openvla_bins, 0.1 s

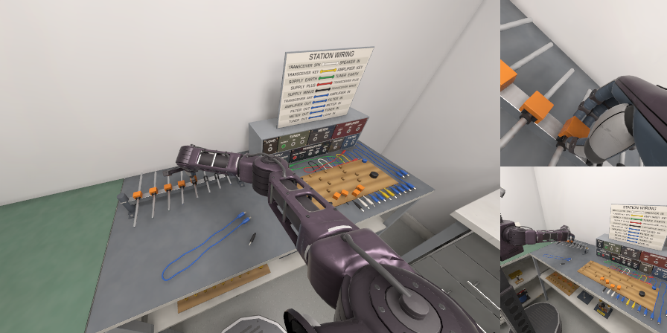R -239 46 697, 0 74 67, -38 -62 69, 18, tips 13 24 104, 19 55 105, 5 54 105, -9 35 47, -18 35 43. Base. Head -28 42. Camera 1453, 0 -74 -67

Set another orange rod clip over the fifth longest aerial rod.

128 129 129 128 128 128 10 128 128 128 128 128 128 128 128 128 128 128 128 128 128 128 128 128 128 128 128
